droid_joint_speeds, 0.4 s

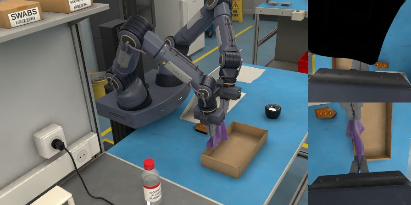R joints 5 39 9 100 -20 45 -75, 479 -152 155, -1 21 -98, 100 4 0, 4. L joints -16 49 16 90 -25 47 -44, 474 -47 187, 1 -24 -97, -100 -3 0, 3. Torso joints 587. Base. Camera 1027 -1099 880, -59 66 -47, 78 63 -8

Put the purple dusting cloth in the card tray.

[0.00, 0.08, -0.06, 0.10, -0.07, -0.21, 0.04, 1.00, 0.01, 0.07, -0.05, 0.10, -0.04, -0.20, 0.04, 1.00, 0.000, 0.000, 0.000, 0.000]
